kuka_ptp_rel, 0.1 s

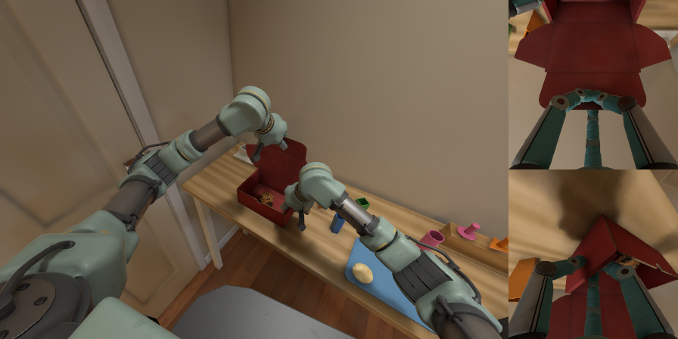R joints 57 4 -65 87 74 -104 20, 556 89 71, 33 25 -91, 11 94 31, 9, tips 0 -21 147, 7 5 148, -7 4 148. L joints 66 34 -48 108 80 -109 16, 640 169 271, 69 -15 -71, -16 92 -35, 2, tips 0 5 146, 6 -3 146, -13 -8 148. Torso joints 463. Base. Head 23 41. Camera 105 34 626, 69 29 -66, 39 -92 0

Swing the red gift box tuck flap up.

R: PTP_REL {A1 -0.02, A2 0.00, A3 0.01, A4 -0.07, A5 -0.03, A6 0.07, A7 -0.08}
R: GRIP(1.7)
R: SET_thumb({thumb_x 0.0, thumb_y 7.6, thumb_z -3.5})
R: SET_index({index_x -9.1, index_y -5.4, index_z -6.3})
R: SET_middle({middle_x 9.2, middle_y -5.2, middle_z -6.8})
L: PTP_REL {A1 -3.63, A2 1.05, A3 1.19, A4 3.27, A5 -5.62, A6 3.32, A7 -0.62}
L: GRIP(15.9)
